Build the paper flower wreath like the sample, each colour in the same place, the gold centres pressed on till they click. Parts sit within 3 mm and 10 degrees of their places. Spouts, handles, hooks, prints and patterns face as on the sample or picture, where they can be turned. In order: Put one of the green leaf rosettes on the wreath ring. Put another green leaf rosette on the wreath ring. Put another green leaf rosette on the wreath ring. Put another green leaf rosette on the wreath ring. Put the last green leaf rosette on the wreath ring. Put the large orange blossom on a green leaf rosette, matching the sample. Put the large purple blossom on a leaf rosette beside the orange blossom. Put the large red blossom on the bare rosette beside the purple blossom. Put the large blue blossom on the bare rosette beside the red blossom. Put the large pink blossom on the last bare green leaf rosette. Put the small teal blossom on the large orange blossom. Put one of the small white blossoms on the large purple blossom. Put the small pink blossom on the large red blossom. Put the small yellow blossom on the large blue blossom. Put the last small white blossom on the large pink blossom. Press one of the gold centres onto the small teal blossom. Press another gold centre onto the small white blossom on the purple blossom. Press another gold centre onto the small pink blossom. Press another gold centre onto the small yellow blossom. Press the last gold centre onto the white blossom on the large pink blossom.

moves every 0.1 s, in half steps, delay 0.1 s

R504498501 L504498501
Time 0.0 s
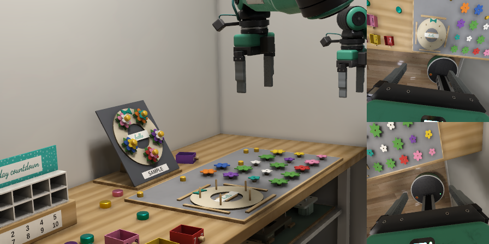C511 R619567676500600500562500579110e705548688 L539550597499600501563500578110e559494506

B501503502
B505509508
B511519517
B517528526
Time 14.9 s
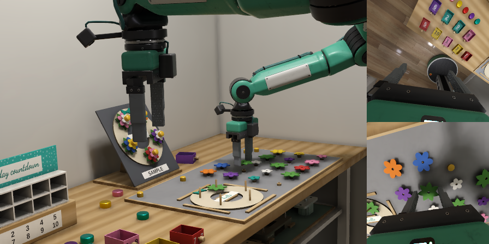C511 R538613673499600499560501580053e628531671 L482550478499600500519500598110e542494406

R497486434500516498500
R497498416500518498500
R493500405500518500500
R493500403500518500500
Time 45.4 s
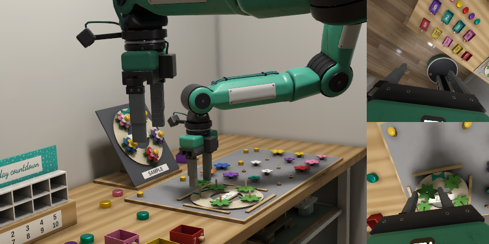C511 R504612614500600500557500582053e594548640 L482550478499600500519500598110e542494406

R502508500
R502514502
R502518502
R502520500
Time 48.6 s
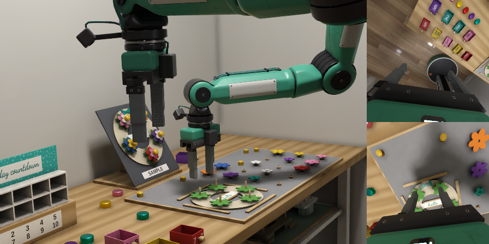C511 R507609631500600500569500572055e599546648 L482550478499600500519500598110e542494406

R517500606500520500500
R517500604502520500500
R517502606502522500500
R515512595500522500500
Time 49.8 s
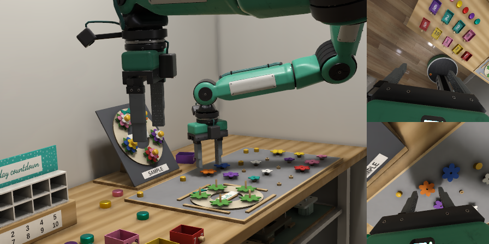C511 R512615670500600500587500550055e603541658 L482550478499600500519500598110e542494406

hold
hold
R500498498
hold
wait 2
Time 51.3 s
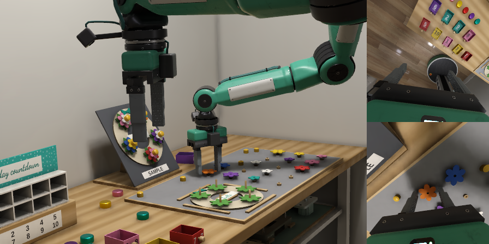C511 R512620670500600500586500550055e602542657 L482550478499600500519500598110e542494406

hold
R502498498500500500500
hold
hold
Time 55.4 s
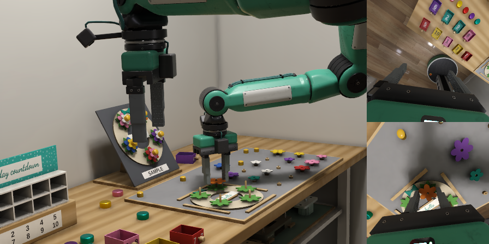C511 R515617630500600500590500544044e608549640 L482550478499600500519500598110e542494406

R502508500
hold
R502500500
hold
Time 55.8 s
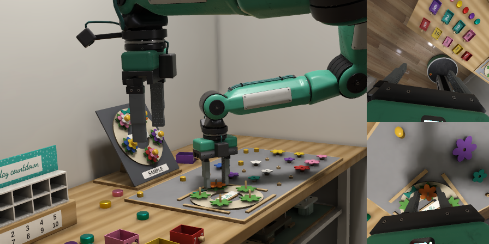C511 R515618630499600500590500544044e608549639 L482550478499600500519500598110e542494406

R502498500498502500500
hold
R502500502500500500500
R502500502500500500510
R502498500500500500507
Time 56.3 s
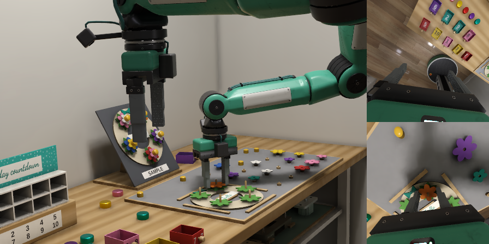C511 R515618630500600500590500543052e608549639 L482550478499600500519500598110e542494406

R502498500
hold
hold
hold
R502480500
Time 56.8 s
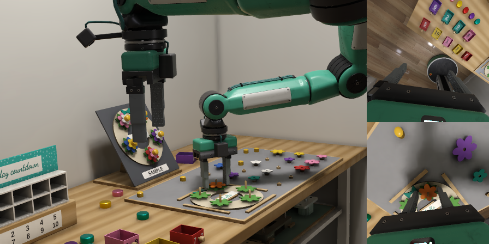C511 R515618630500600500590500543051e608549639 L482550478499600500519500598110e542494406

R504460503
R506454509500494500500
R510464518500486500504
R515478536500478500500
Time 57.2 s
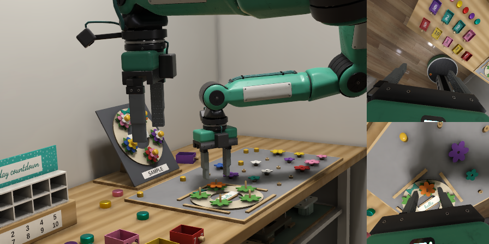C511 R516611632500600500588500547055e609548642 L482550478499600500519500598110e542494406

R521492549500470500500
R526498563500466500500
R531500568500466500500
R533504570500466500500
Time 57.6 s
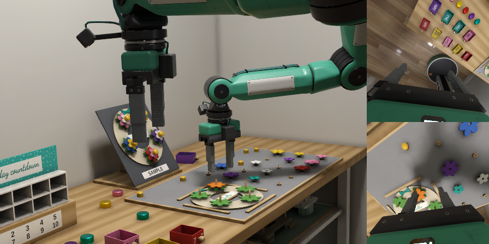C511 R521610643500600500575500566055e614544653 L482550478499600500519500598110e542494406

R533508570500466500500
R529516565500466500500
R525522556500468500500
R518522540500474500500
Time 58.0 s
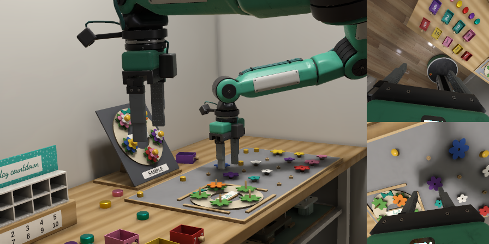C511 R526613656500600500558500582055e618538663 L482550478499600500519500598110e542494406

R511514525500482500500
R506506509
hold
hold
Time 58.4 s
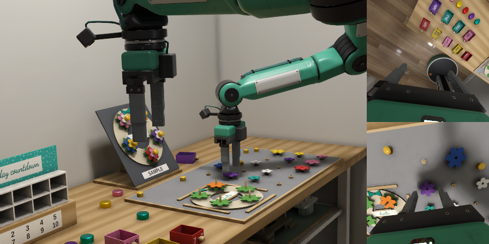C511 R528615659500600500551500586055e619537665 L482550478499600500519500598110e542494406

R502498500
hold
hold
hold
R500498498
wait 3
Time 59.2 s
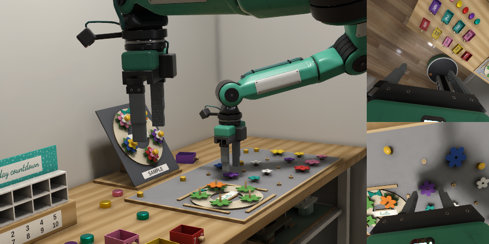C511 R528615659500600500551500586055e618537665 L482550478499600500519500598110e542494406

R500510500
R500520500
R500522500
R502518500500498498500
R502510498
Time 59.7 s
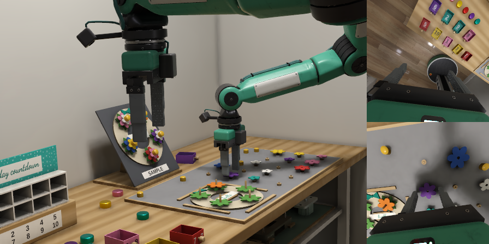C511 R527619659500600500551500586055e617538664 L482550478499600500519500598110e542494406

R502506498500500500500
hold
hold
R502498500500500500486
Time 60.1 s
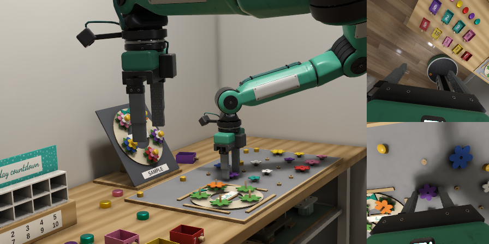C511 R527620659500600500550500586055e617538663 L482550478499600500519500598110e542494406

hold
hold
hold
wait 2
R502482500
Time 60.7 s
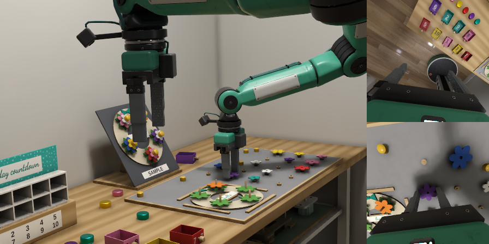C511 R527620659501600500550500586044e617538663 L482550478499600500519500598110e542494406

R502464498500500500497e505488517
R504452489500494502500
R508456473500486500500
R513470448500478500500
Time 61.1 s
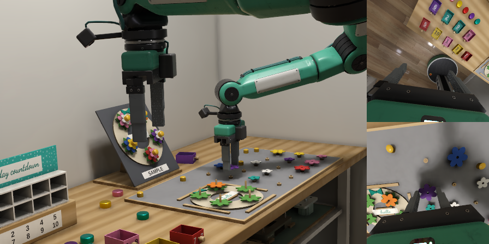C511 R528612657500600500547500588044e619535667 L482550478499600500519500598110e542494406

R518486424500472500500
R522498404500468500500
R523500397500466500500
R524502403498466500500
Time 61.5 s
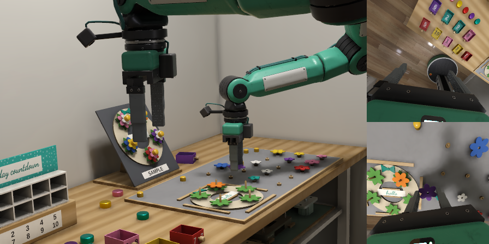C511 R532610639500600501526499597044e620537664 L482550478499600500519500598110e542494406

R521502417498468502500
R515504438498476502500
R510504461500484500500
R506500483500492500500
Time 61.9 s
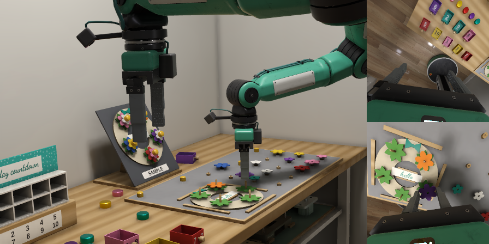C511 R535611625500600500508500600044e620539661 L482550478499600500519500598110e542494406

hold
hold
R502500502
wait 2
R502502500500498500500
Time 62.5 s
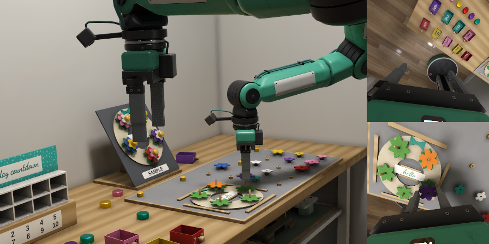C511 R535611624500600500507500600044e619539661 L482550478499600500519500598110e542494406

R500506500
R500510500500498500500
R502512500
R502516500
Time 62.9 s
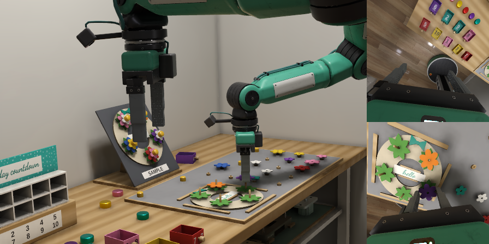C511 R534613624500600500506500600044e619540660 L482550478499600500519500598110e542494406

R502518500
R502518500
R502516500
R502512500
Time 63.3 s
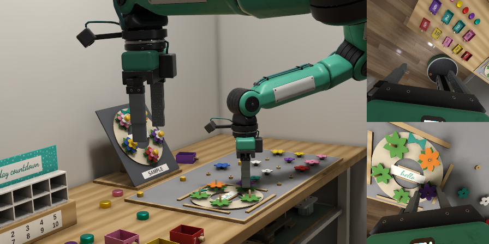C511 R534617624500600500506500600044e619540659 L482550478499600500519500598110e542494406

R502508500
hold
hold
hold
R502500502500500500510
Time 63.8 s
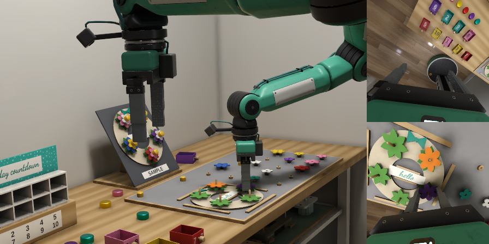C511 R534619624500600500506500600044e619541659 L482550478499600500519500598110e542494406

R502500502500500500507
hold
R502498500
hold
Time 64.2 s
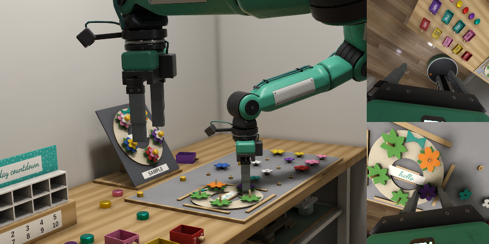C511 R534619624500600500506500600051e618541659 L482550478499600500519500598110e542494406

hold
R502480500
R504460503
R510454510500504500500
R521462519500508500504
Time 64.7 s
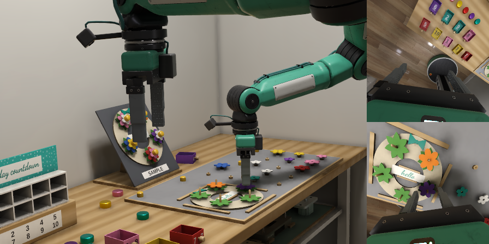C511 R535612625500600500507500600051e620539661 L482550478499600500519500598110e542494406

R537478536500514500500
R553492552500520500500
R565498562500522500500
R572498568500522500500
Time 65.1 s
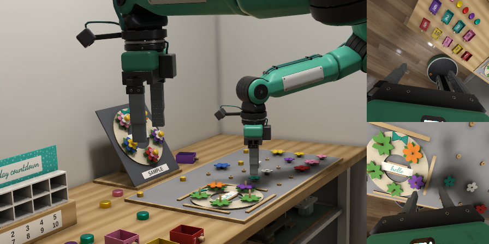C511 R545610634500600500519500598055e630534667 L482550478499600500519500598110e542494406

R575500573500522500500
R576500575500522500500
R575500573500520500500
R575500573500520500500
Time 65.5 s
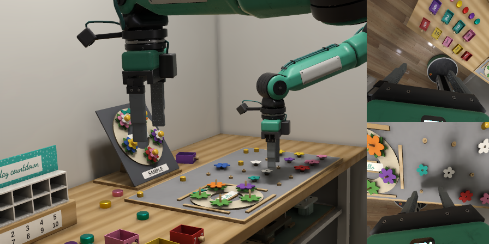C511 R560610649500600500534500594055e644522674 L482550478499600500519500598110e542494406

R575500573500522500500
R575502573500522500500
R566512565500522500500
R560524557500520500500
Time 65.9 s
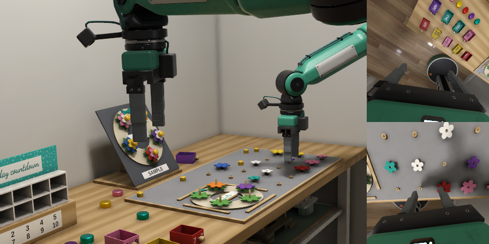C511 R575611664500600499549501587055e655510678 L482550478499600500519500598110e542494406

R543526541500516500500
R529520526500512498500
R512508511
R505502503
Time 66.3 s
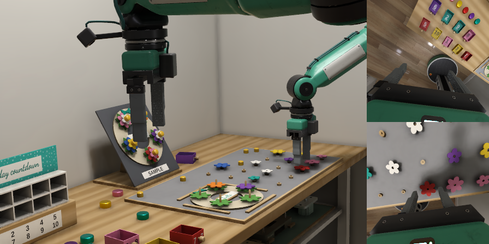C511 R581615670500600499556500583055e658508678 L482550478499600500519500598110e542494406

hold
hold
R501510496502500502500
R499520494
R499522494
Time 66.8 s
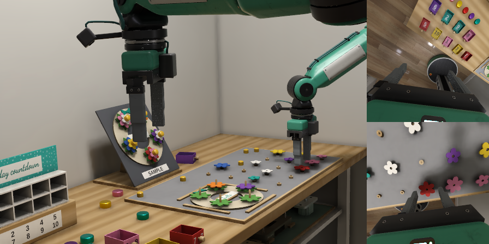C511 R581617670500600500556500583055e658510676 L482550478499600500519500598110e542494406

R498516500
R502510500
R502506500
hold
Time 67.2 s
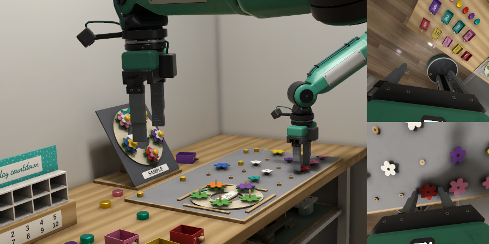C511 R581620670500600500556500583055e658512675 L482550478499600500519500598110e542494406

hold
R502498500502500500486
hold
R502498498500500500500
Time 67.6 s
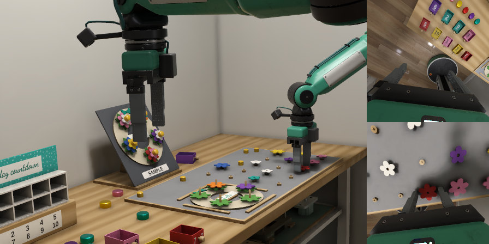C511 R581620670499600501556500583044e658512675 L482550478499600500519500598110e542494406

hold
hold
R502500500
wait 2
R500482500
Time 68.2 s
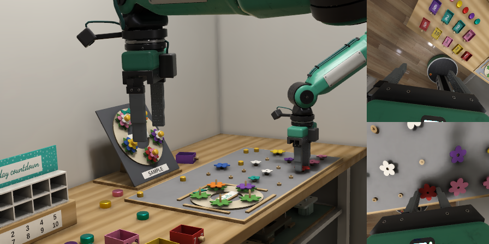C511 R581620670500600500556500583044e658512675 L482550478499600500519500598110e542494406

R500466498
R494452489500502500500
R486452477500508500500
R472468457500512500500
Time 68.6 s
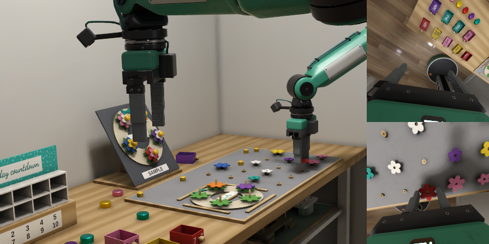C511 R579612668500600500558500581044e659509677 L482550478499600500519500598110e542494406

R460488439500516500500
R447498422500518500500
R440500412500518500500
R439500408500518500500
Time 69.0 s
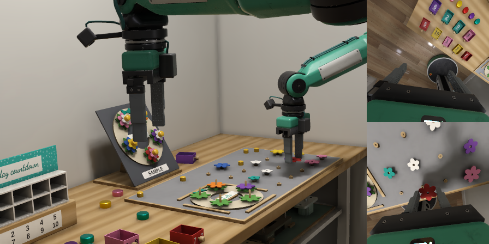C511 R569610653500600501568500574044e655522668 L482550478499600500519500598110e542494406

R441500410500518500500
R439498410498518502500
R439498410498518502500e447562438
R440500412500518500500
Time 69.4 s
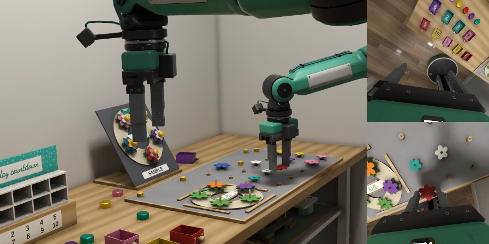C511 R556610634500600500577500564044e645536655 L482550478499600500519500598110e542494406

R440500412500518500500
R441498410500518500500
R441498410500518500500
R447502420500518500500
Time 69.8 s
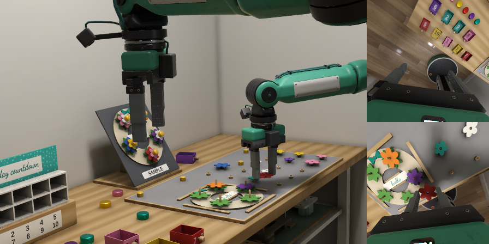C511 R543610616500600500584499554044e633546640 L482550478499600500519500598110e542494406

R455504432500518502500
R469504451500514502500
R482502470500508502500
R492500488498504500500
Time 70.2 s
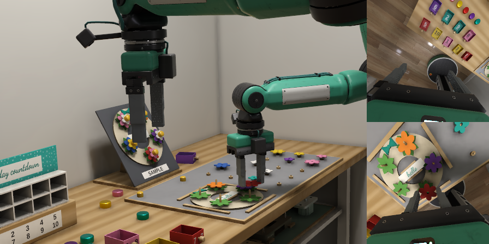C511 R535611605500600500589500545044e626551629 L482550478499600500519500598110e542494406

R498500498
hold
hold
hold
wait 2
